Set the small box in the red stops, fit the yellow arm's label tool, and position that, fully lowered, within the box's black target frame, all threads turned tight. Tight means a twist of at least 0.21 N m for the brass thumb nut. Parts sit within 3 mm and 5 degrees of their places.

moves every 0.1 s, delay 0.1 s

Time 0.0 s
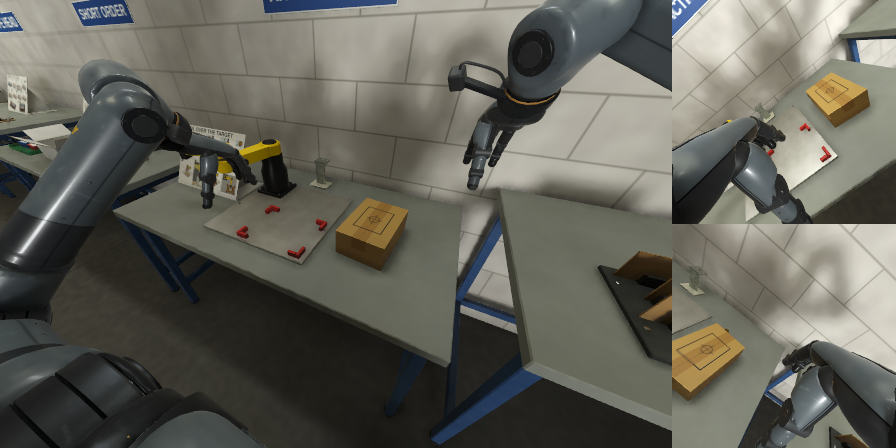C537 R568547350499600500544500590096t517487622i529606624m506607625r482607621e607528258 L444562360500600501456501410096t517513622i529394623m506393625r482393621e390574285 E526538

hold
Lt507496502i500497499m500499500
Lt537474501i501488494m500491498r500496499
Lt558443488i503473483m500475493r499487495
Lt550419467i504469477m500462483r497473485
Lt511413454i503477481m500470484r497470480
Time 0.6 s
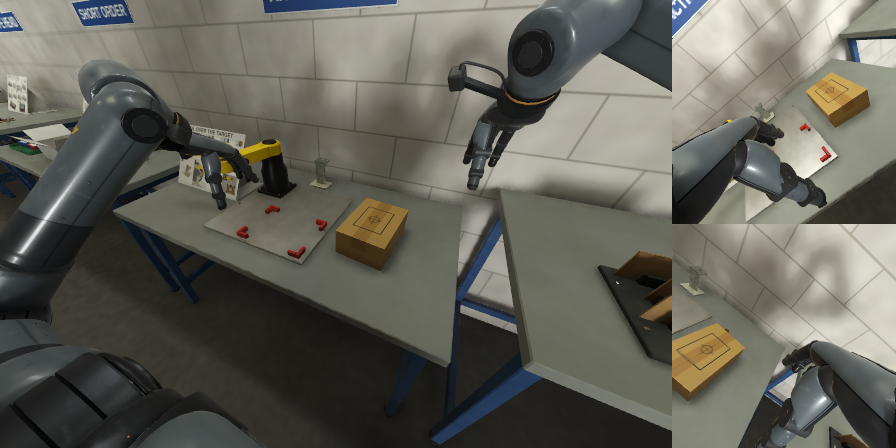C537 R568547350499600500544500590096t517487622i529606624m506607625r482607621e607528258 L444562360500600501456501410090t555489623i530383618m506382623r482388620e390574285 E526538

Lt482436463m500481485
Lt477467481i501494494m500491491r499490491
Lt488490495r500496495
Lt494497499i501495494
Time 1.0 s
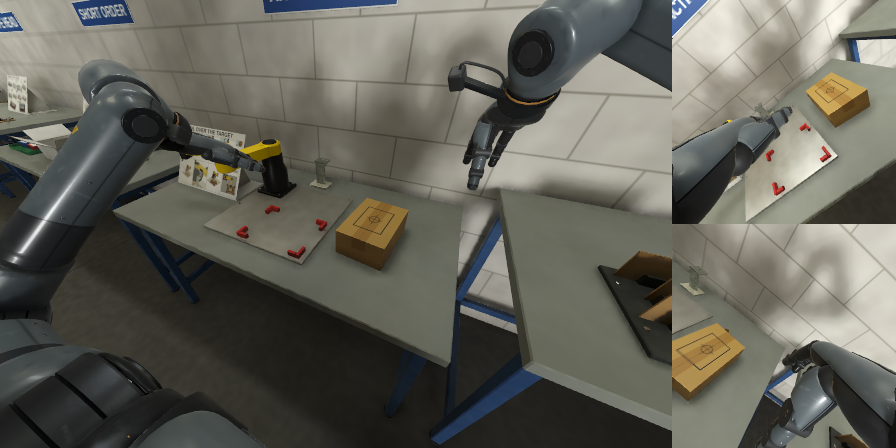C537 R568547350500600500544500590096t517487622i529606624m506607625r482607621e607528258 L444562360500600501456501410028t564400575i533362603m506349603r478358600e390573285 E526538

Rt507504501i500503499m500501500
Rt537526501i501512494m500509498r500504499 Li500499499
Rt558556488i503527483m500525493r499513495 Lt499499500i500500499
Rt550581467i504531476m500533487r497527485
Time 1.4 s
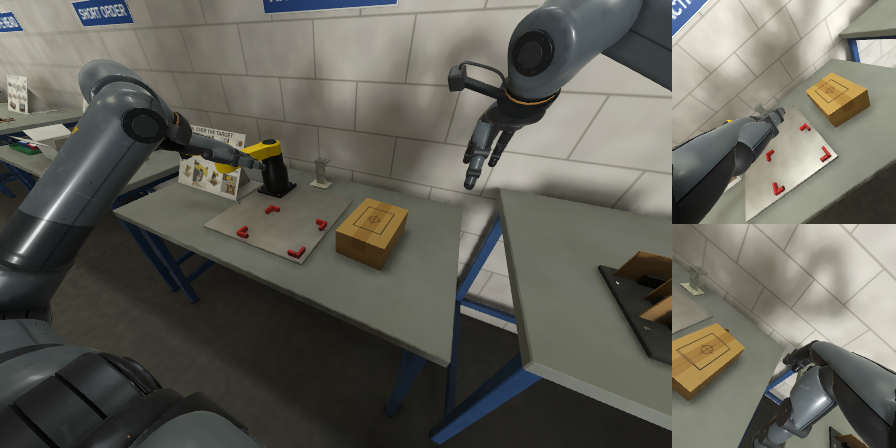C537 R568547350500600500544500590096t530494624i529610622m506610624r482608621e607528258 L444562360500600501456501410027t558397574i533360600m506347601r478356597e390574285 E526538

Rt511587454i503523481m500529484r497530480 Li500498497
Rt482564463m500520484 Lt501500500
Rt477533481i501506494m500512489r499510490 Lt500500499
Rt486511495i501506493m500505495r500504495 Lt501500500
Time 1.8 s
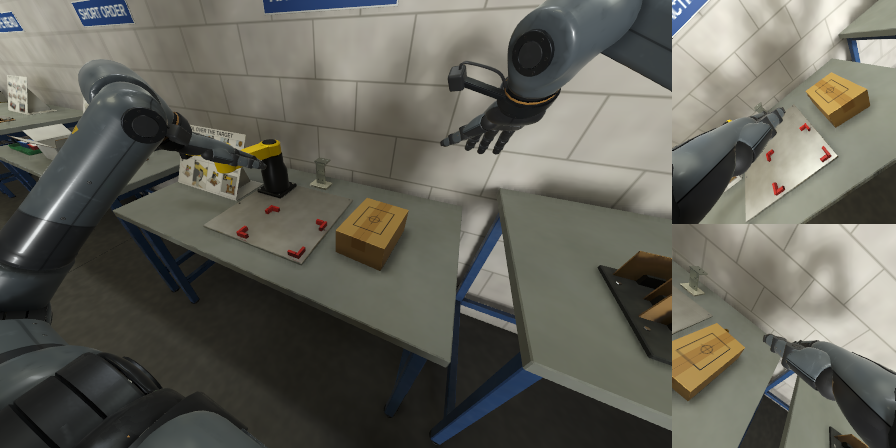C537 R568547350499600500544500590033t573592580i533637604m506647607r479640602e607528258 L444562360500600501456501410028t559397574i533358597m506347601r478356597e390574285 E526538

Rt494504499m500502498
R501499499500501501500 L504499499499499500500t498499500
R503497497499503503500t499501500 L509496498497498499500
R505495494498507505500t499500500 L518493495495495498500t499500500
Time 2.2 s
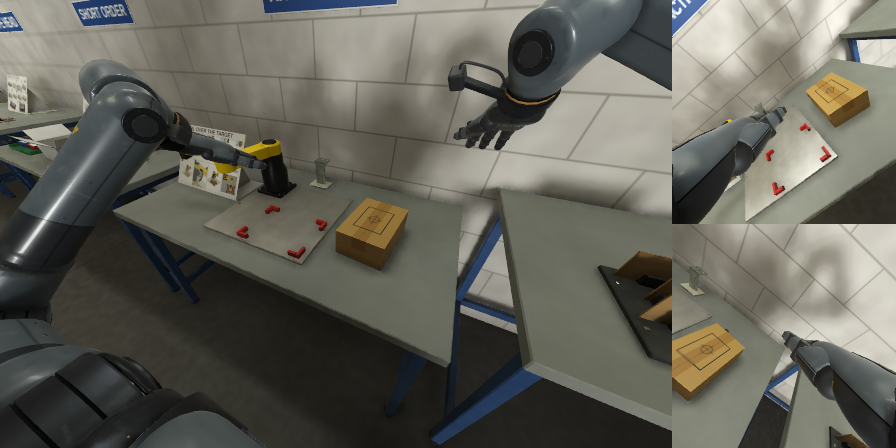C537 R569547350499600500544501590027t559603574i533640600m506652602r478644597e607528258 L445562360500600500456500410029t560398574i533357597m506347601r478356597e390573285 E526538

R508493491497510508500 L528489492492492498500t499500500
R510490489496513511500t497501500 L538486490489490497500
R512488487495516513500t494502500 L545483489487488496500
R513487485495517513500t498501500 L548482488487487496500
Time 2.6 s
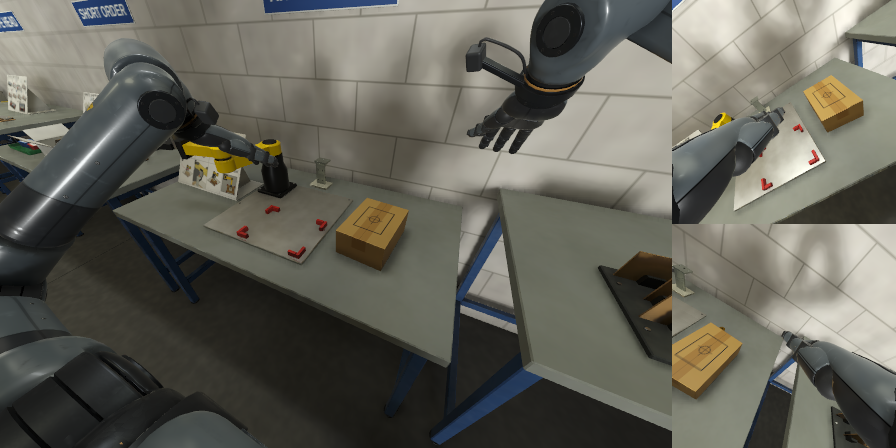C537 R571544346487599496556510582027t559602574i533640600m506652602r478644597e608527257 L457557356504599489466491406028t558397574i533357597m506347601r478356597e391562291 E526538

R514487484495517513500t501500500 L548482487486487496500
R513487485495516513500t501500500 L544483487487488495500
R511489487495514512500t501500500 L539485489489489495500
R508492491496511509500t501500500e502495494 L530489492491491496500
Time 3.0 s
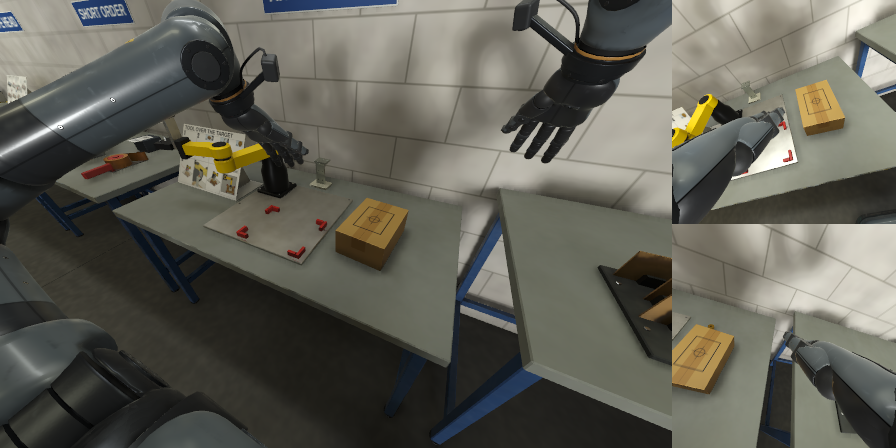C537 R576538340467594495571528565026t558603574i533640600m506652602r478644597e609526254 L477550350514595470483473405028t558397574i533357597m506347601r478356597e397534293 E526538

R504495494497507506500e501493494 L521492495494494497500e516468493
R502497497499504503500t501500500e501495496 L512496498497497498500e509486498
R500498499t499500500
Rt499500500 L500500500
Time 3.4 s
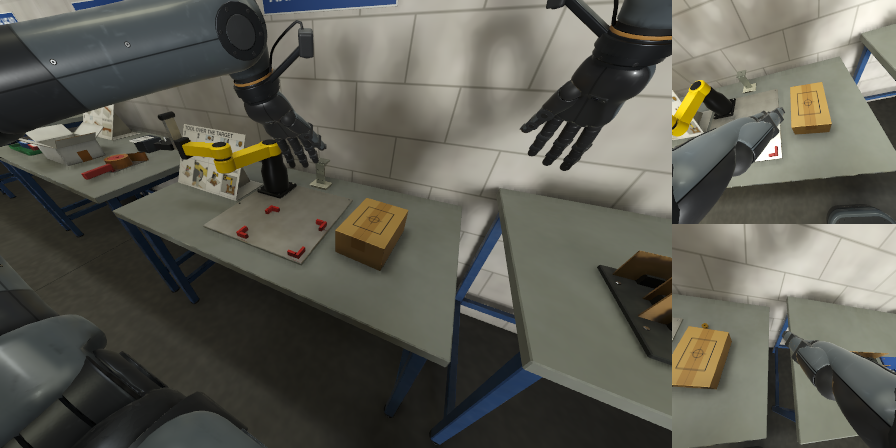C537 R578536337457590496575538554027t560603574i533640600m506652602r478644597e610525252 L487546348520591463490464407028t558397574i533357597m506347601r478356597e403519290 E526538

Rt499500500
hold
R500498500 L500497500
R500493500e500492500 L500492500e500492500
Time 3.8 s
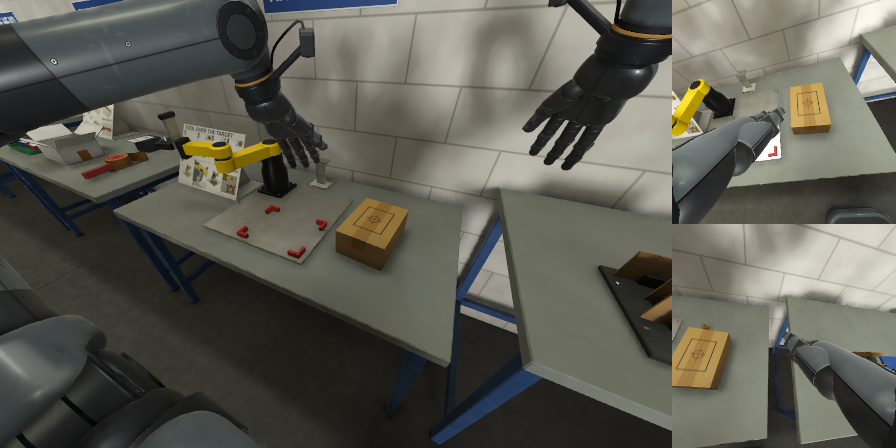C537 R578535337457590496575538554027t558603574i533640600m506652602r478644597e610524252 L487546348521591463490464407028t558397574i533357597m506347601r478356597e403519290 E526538

R500485500e500484500 L500485500e500484500
R500478499e500479500 L500478499e501478500
R500474499e498477501 L500473499e502476499
R500475499e498477501 L500475500e502477500
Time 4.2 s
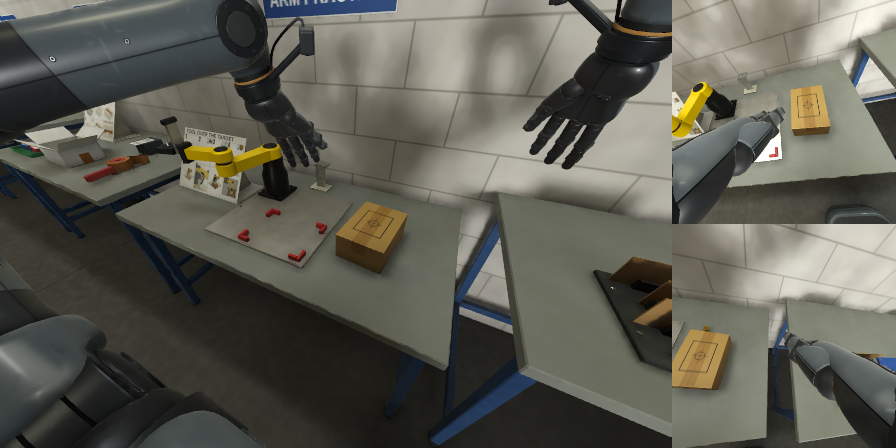C537 R578535337457590496575538554027t558603574i533640600m506652602r478644597e610524252 L487545347521591463490464407028t558397574i533357597m506347601r478356597e404519290 E526538

R500479500e499479501 L500479500e501479500
R500481500e500480501 L500481500e500480500
R500481500e500480500 L500481500e500480501
R500479500e500479500 L500480500e500480501
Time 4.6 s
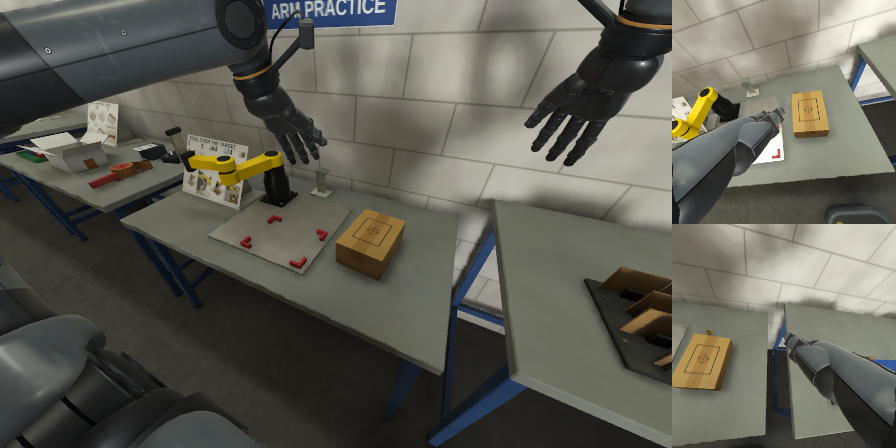C537 R578534337457590496575538554027t558603574i533640600m506652602r478644597e610523252 L487544348521591463490464407028t558397574i533357597m506347601r478356597e404518289 E526538

R500479500e500479500 L500479499e500479500
R500480500e500479500 L500479500e500479500
R500480499e500480500 L500480500e500479500
R500483499e501482500 L500483500e499482501
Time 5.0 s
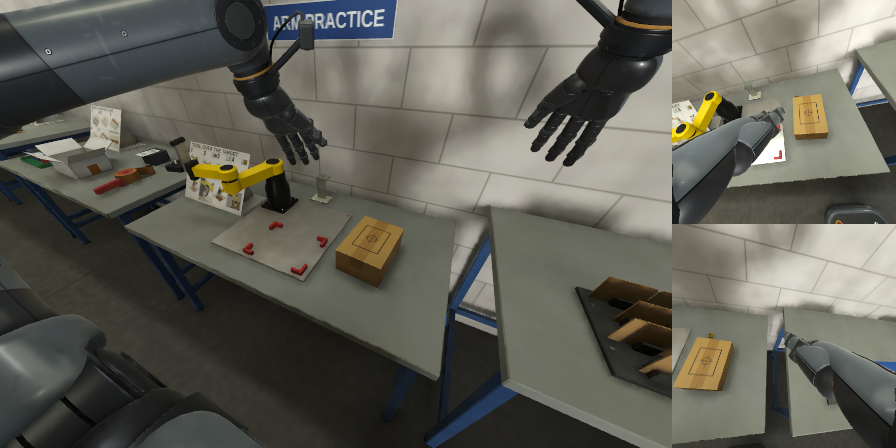C537 R578534337457590496575538554027t558603574i533640600m506652602r478644597e610523252 L487544348521591463490464407028t558397574i533357597m506347601r478356597e404518289 E526538

R500490500e502487500 L500490499e498487502
Ri500500499 L500497500e499494501
Le500499500
Ri500500499
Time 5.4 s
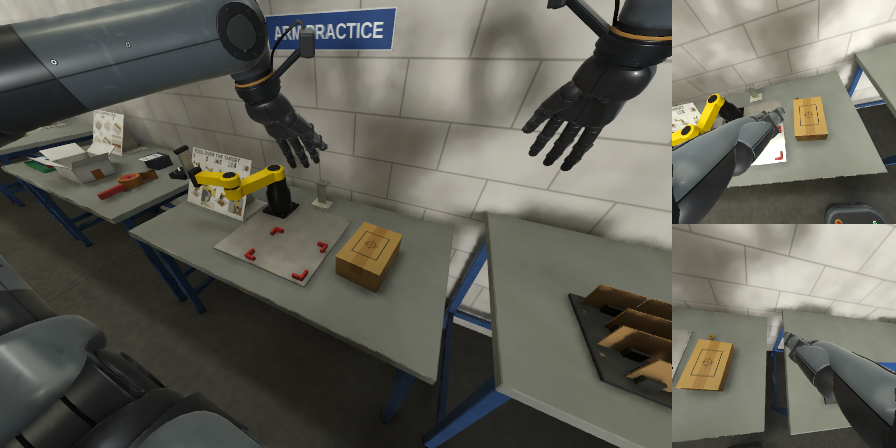C537 R578536337457590496575538554027t558603574i533640600m506652602r478644597e610525252 L487546348521591463490465407028t558397574i533357597m506347601r478356597e403519290 E526538

Ri501504495
hold
B500500502
B500500508
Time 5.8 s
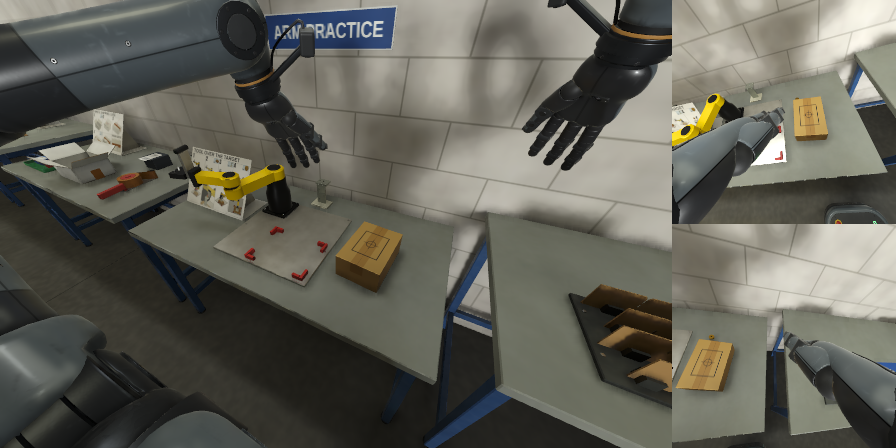C537 R578535337457590496575538554026t558603574i533639601m506652602r478644597e610525252 L487546348521591463490464407028t558397574i533357597m506347601r478356597e403519290 E526538

B500500518
B500500529
L498500500 B500500539
L497500500 B500500548
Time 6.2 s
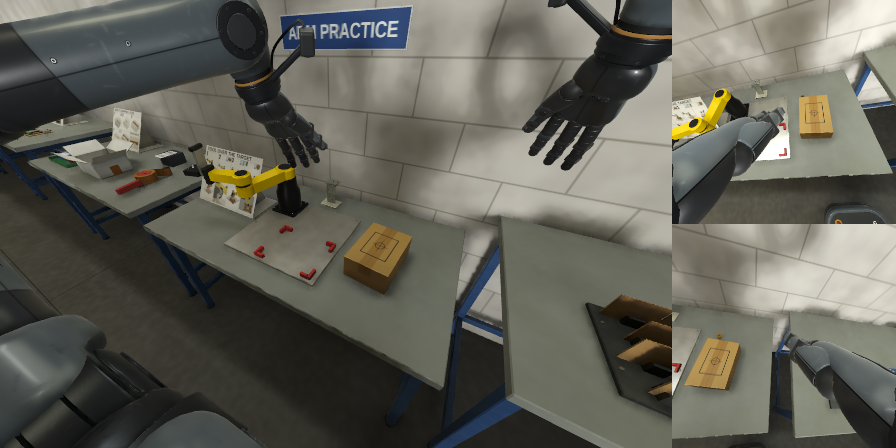C537 R578535337457590496575538554026t558603574i533640601m506652602r478644597e610525251 L487546348520591463490464407028t558397574i533357597m506347601r478356597e404519291 E526538

R498499501 B500500556
B500500562
R499500500 B500500568
L499499499 B500500574
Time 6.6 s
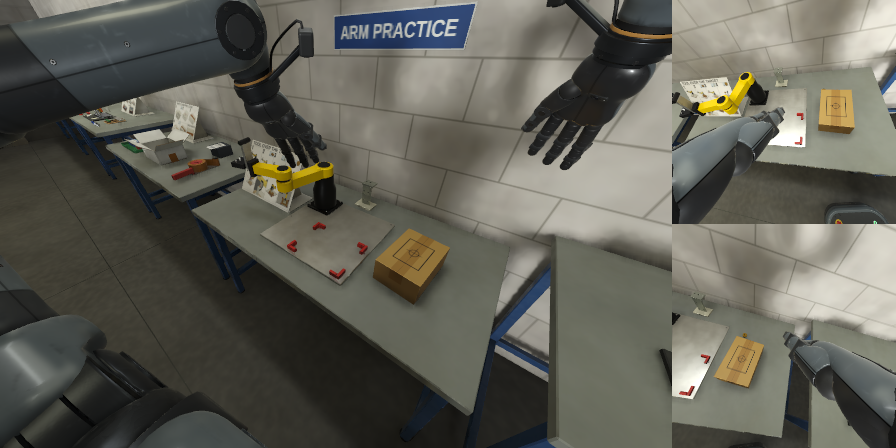C537 R578535337457590496575538554026t558603574i533640601m506652602r478644597e611524250 L487546348521591463490464407028t558397574i533357597m506347601r478356597e405519292 E526538

B500500578
B500500581
R498499500 B500500582
B500500583
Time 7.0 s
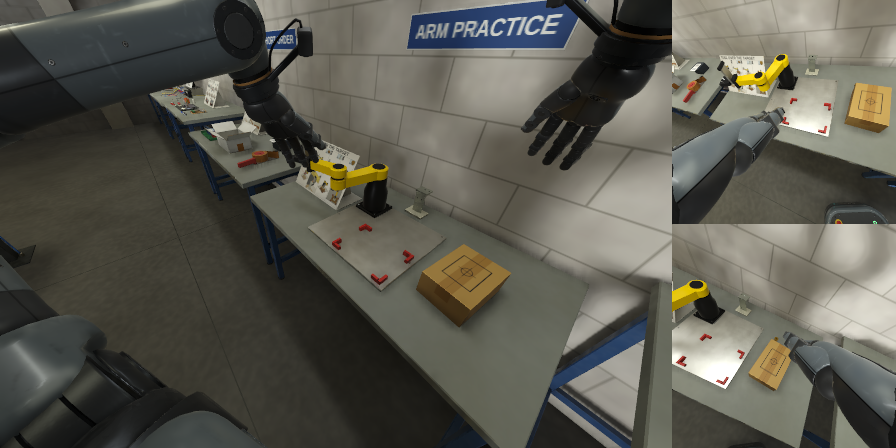C537 R578536337457590496575538554026t558603574i533640600m506652602r478644597e611525249 L487546347521591463490464407028t558397574i533357597m506347601r478356597e405519293 E526538

B500500582
B500500579
B500500575
R501500499 B500500571
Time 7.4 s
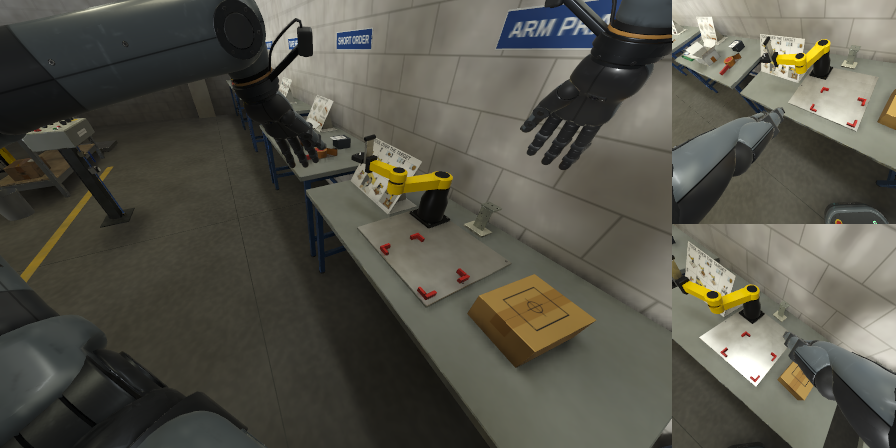C537 R577535337457590496575538554026t558603574i533640600m506652602r478644597e611524249 L487546347521591463490464407028t558397574i533357597m506347601r478356597e405520292 E526538

B500500566
B500500558
R501499499 L501500500 B500500549
B500500541
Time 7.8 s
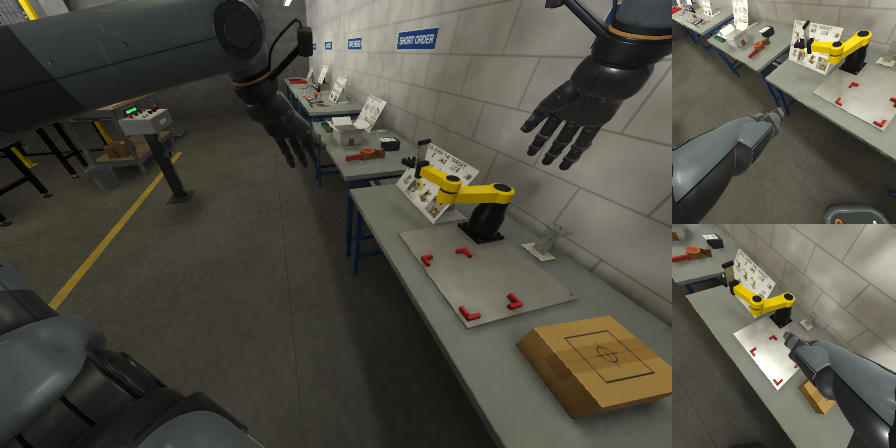C537 R578535337457590496575538554027t558603574i533640600m506652602r478644597e611525250 L487546347521591463490464407028t558397574i533357597m506347601r478356597e404520291 E526538

B500500532
R501500499 B500500522
R501500499 B500500512
R502500499 L502500500 B502500504
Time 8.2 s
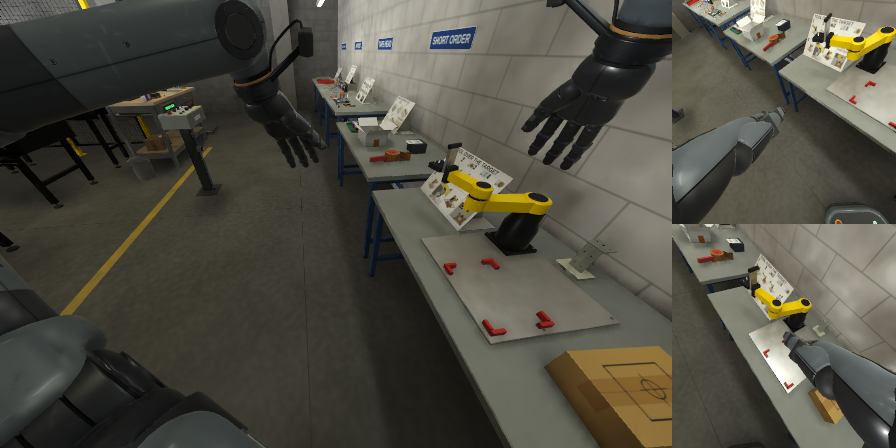C537 R578535337457590496575538554027t558603574i533640600m506652602r478644597e610524252 L487546348521591463490464407028t558397574i533357597m506347601r478356597e404519290 E526538

R502500499 B509500500
L502500500 B519500499
B530500499
R502503505499500500500 B540500499
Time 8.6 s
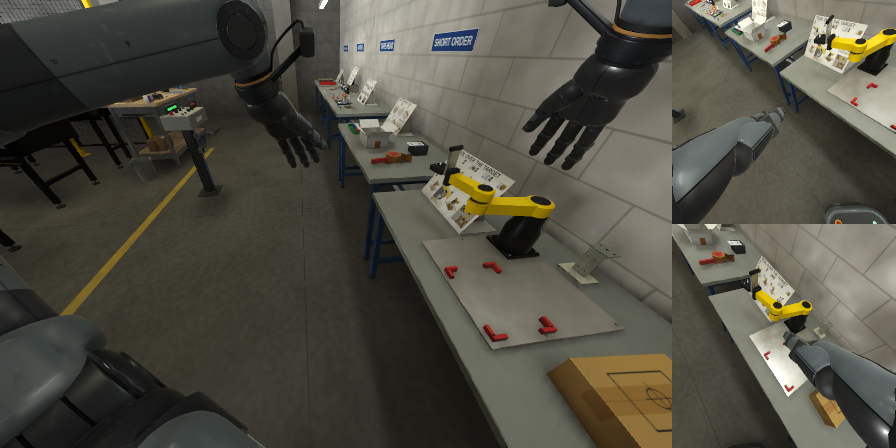C537 R578535337457590497575537554027t558603574i533640600m506652602r478644597e610525252 L488546348521591464490465407028t558397574i533357597m506347601r478356597e403519290 E526538

B549500500
B556500500
L501500501 B561500500
B564500500
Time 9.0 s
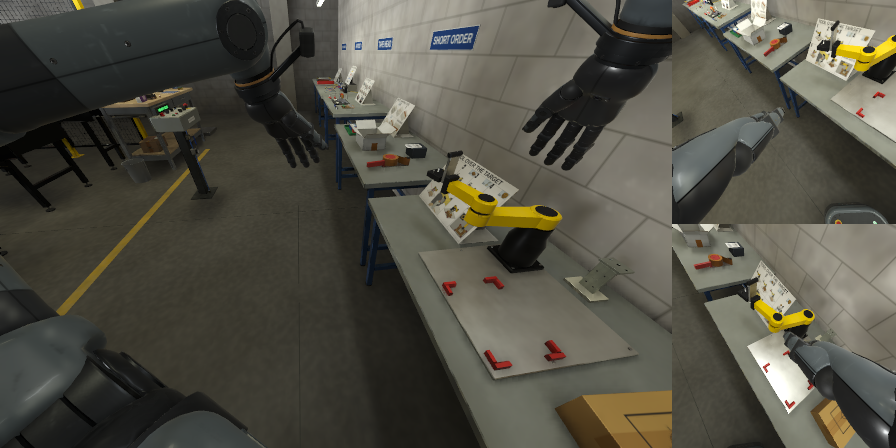C537 R578535337457590496575538554027t558603574i533640600m506652602r478644597e609525249 L487546348521591463490465407028t558397574i533357597m506347601r478356597e402519287 E526538

B565500500
B565500500
B563500500
B559500500
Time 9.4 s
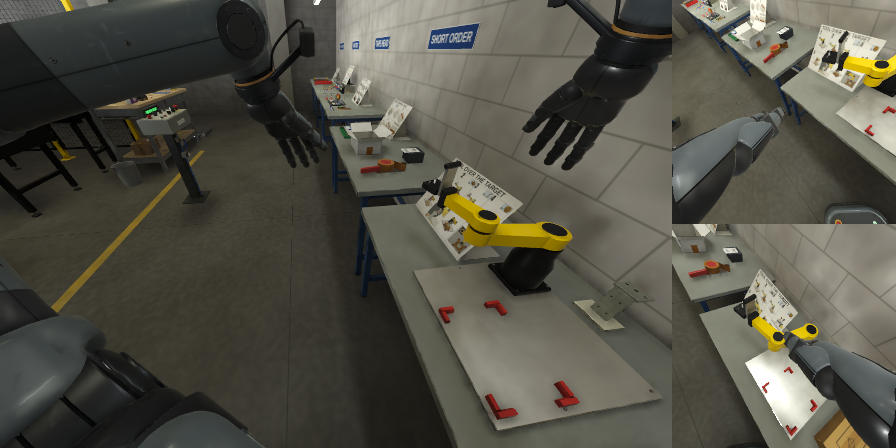C537 R578535337457590496575538554027t558603574i533640600m506652602r478644597e609524249 L487546348521591463490464407028t558397574i533357597m506347601r478356597e402519286 E526538

B552500500
B545500499
B536500500
B526500500
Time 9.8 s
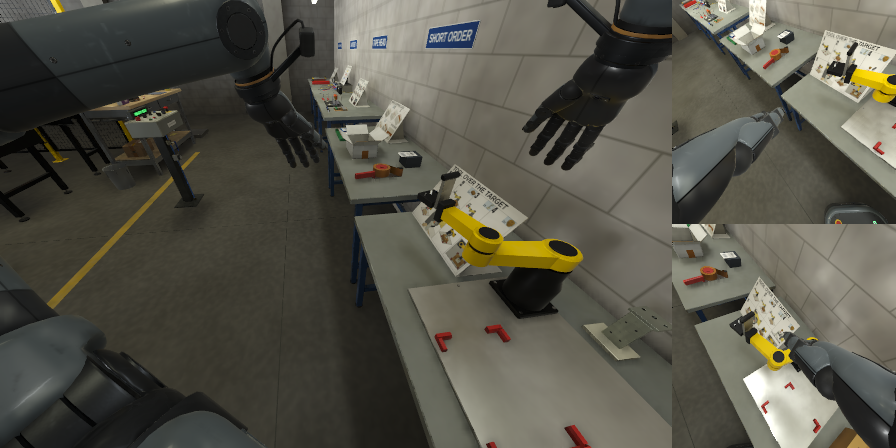C537 R578536337457590496575538554027t558603574i533640600m506652602r478644597e609524250 L487546347520591463490464407028t558397574i533357597m506347601r478356597e402519287 E526538

B515500500
B505500498
B500500492
B499500482
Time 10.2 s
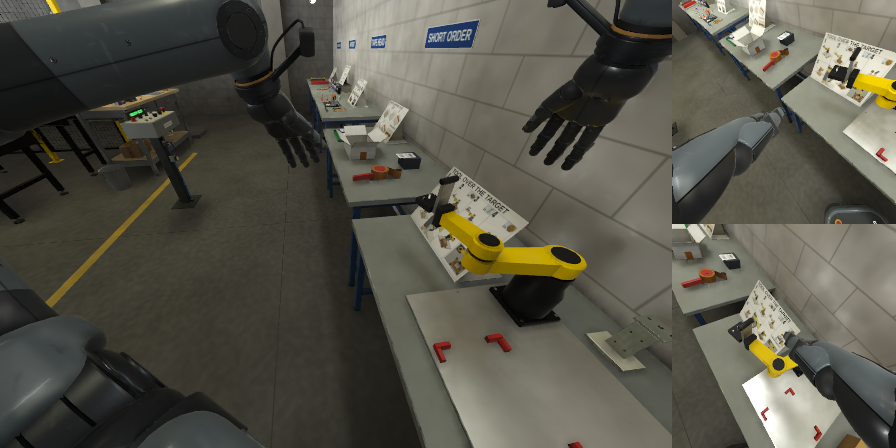C537 R578536337457590496575538554027t558603574i533640600m506652602r478644597e610524252 L487546347520591463490464407028t558397574i533357597m506347601r478356597e403519289 E526538

B499500469
B500500458
R504501501 L504500501 B500500449
R503500499 B500500442
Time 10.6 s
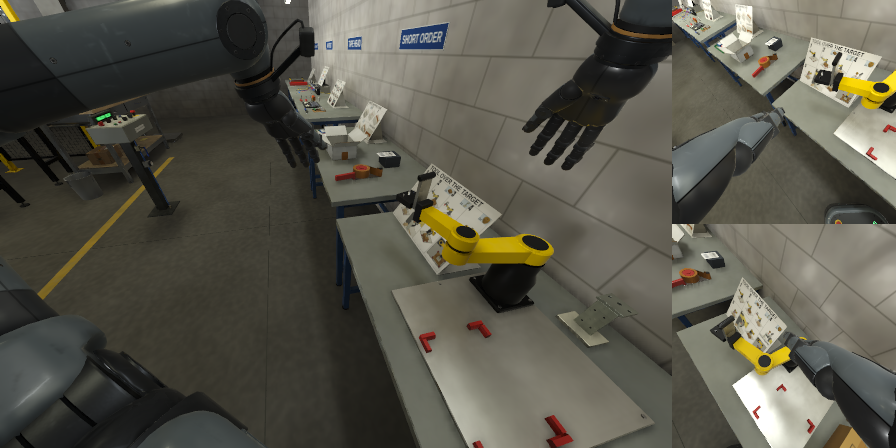C537 R578535337458590496575538554027t558603574i533640600m506652602r478644597e610524254 L488546348521591463490464407028t558397574i533357597m506347601r478356597e402519288 E526538

B500500435
B500500428
R500500499 B500500423
L501500500 B500500421
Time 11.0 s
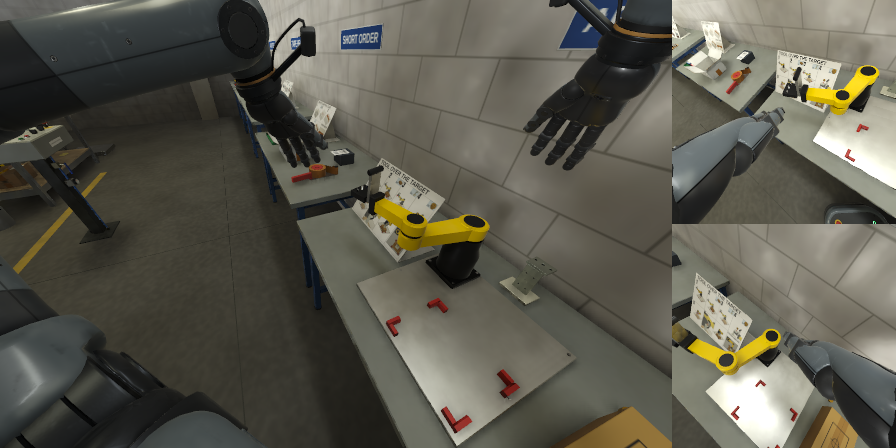C537 R578535337457590496575538554027t558603574i533640600m506652602r478644597e609524255 L488546348521591463490464407028t558397574i533357597m506347601r478356597e402518287 E526538

B500500420
B500500419
L500500499 B500500420
Ri500500499 B500500423
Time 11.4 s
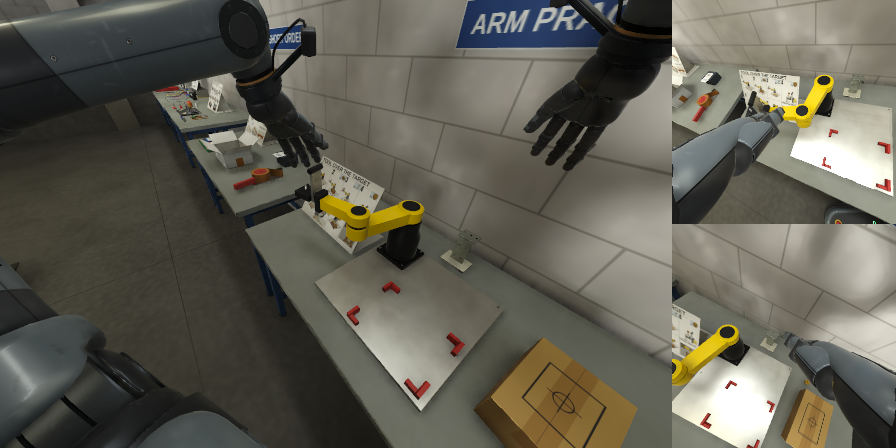C537 R578535337457590496575538554027t558603574i533640600m506652602r478644597e609525255 L488546348521591463490464407028t558397574i533357597m506347601r478356597e401518286 E526538

B500500428
L499500500 B500500434
Ri501504495 B500500442
B500500451
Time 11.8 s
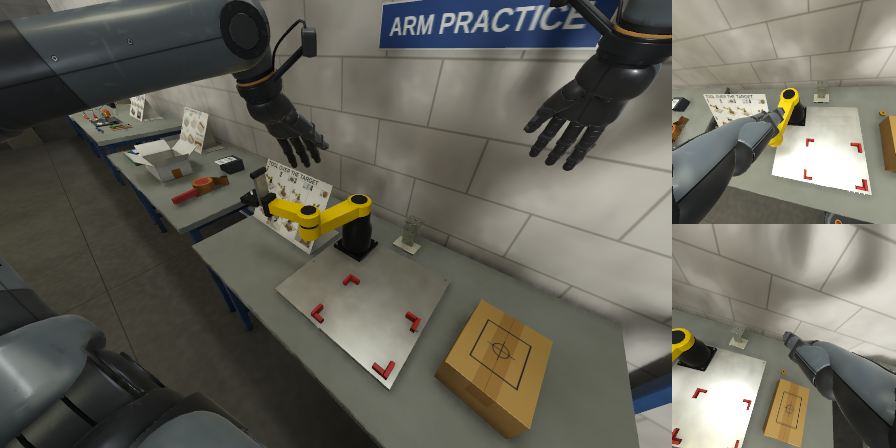C537 R578535337457590496575538554026t558603574i533638602m506652602r478644597e609525254 L488546348520591463490464407028t558397574i533357597m506347601r478356597e402518287 E526538

B500500461
L498500500 B500500470
R498500501 L498500500 B500500481
B500500492
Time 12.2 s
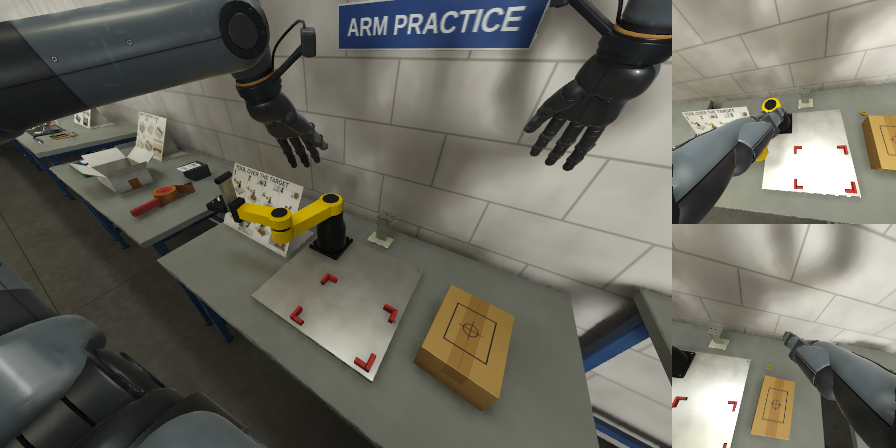C537 R578535337457590496575538554026t558603574i533640601m506652602r478644597e610525253 L488546348520591463490464407028t558397574i533357597m506347601r478356597e403518289 E526538

R498500501 L498500500
hold
R499499500
hold
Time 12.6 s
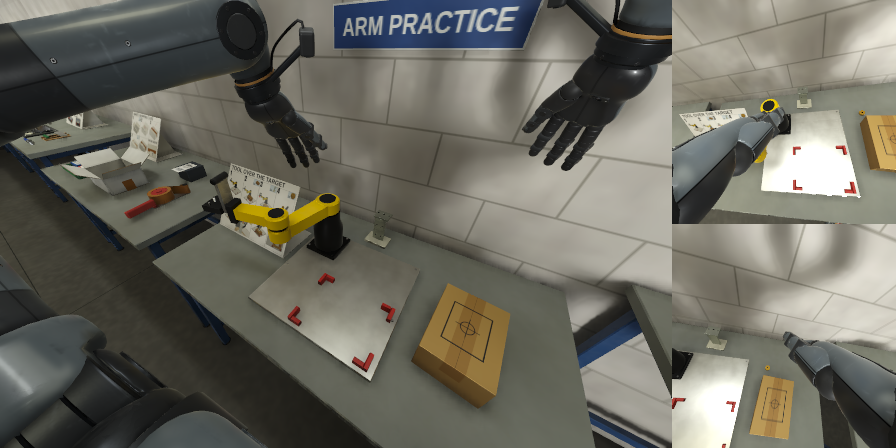C537 R578535337457590496575538554026t558603574i533640601m506652602r478644597e610525252 L487546348521591463490464407028t558397574i533357597m506347601r478356597e404519290 E526538

hold
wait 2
E499501
E484510
E456527
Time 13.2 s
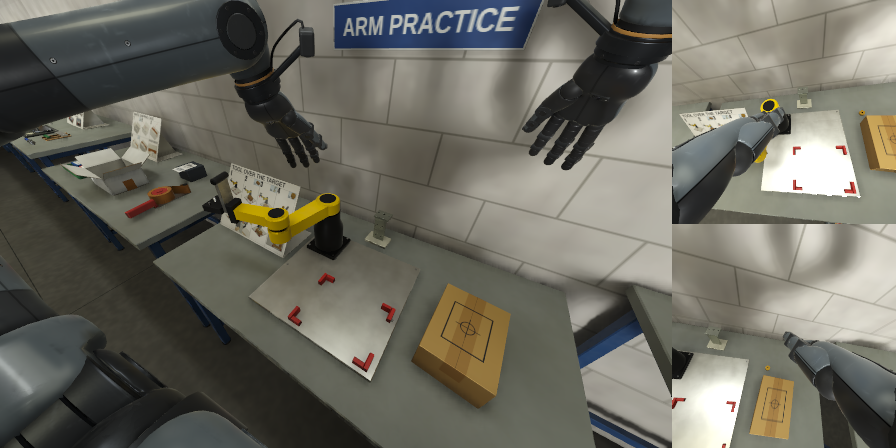C537 R578535337457590496575538554026t558603574i533640601m506652602r478644597e610524252 L487546348521591463490464407028t558397574i533357597m506347601r478356597e403519290 E526538

E425545
E406557
E408556
E432542
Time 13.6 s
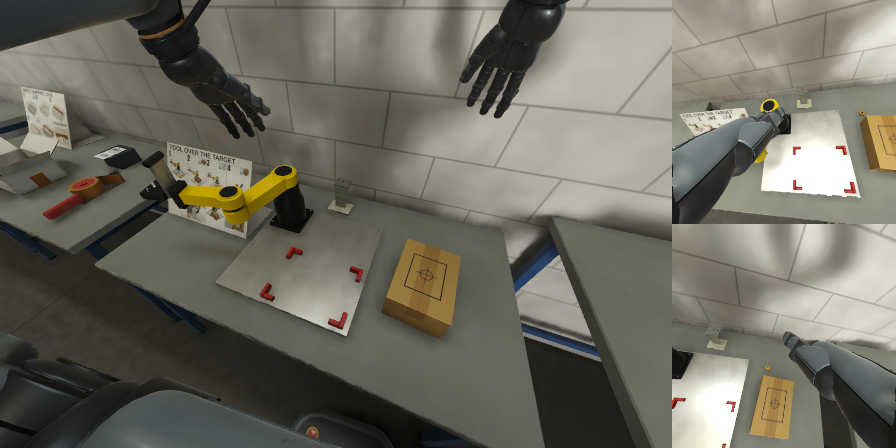C546 R549532353460590485559538571026t558603574i533640600m506652602r478644597e601521280 L458543341529591469514464408028t558397574i533357597m506347601r478356597e391516264 E512547

hold
hold
hold
hold
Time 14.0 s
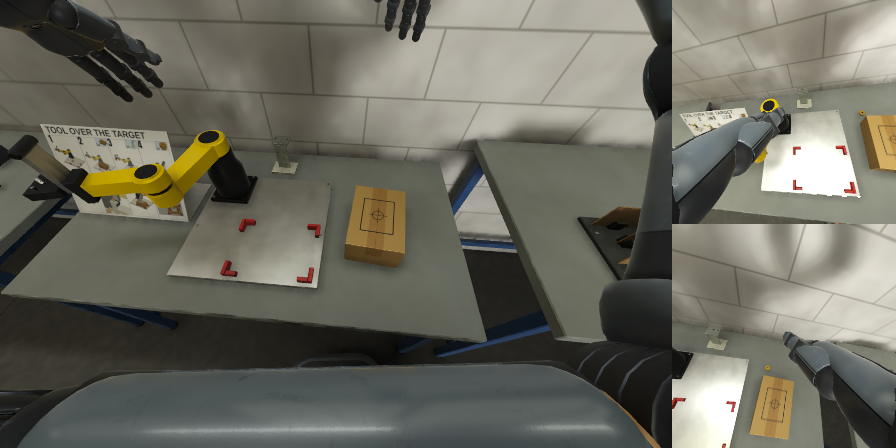C554 R519529362464590476541538583026t558603574i533640600m506652602r478644597e586518302 L433540330535591477535464413028t558397574i533357597m506347601r478356597e386513239 E499555

hold
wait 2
R503504500498503501500
R507508500496506503500
R514515499494510506500
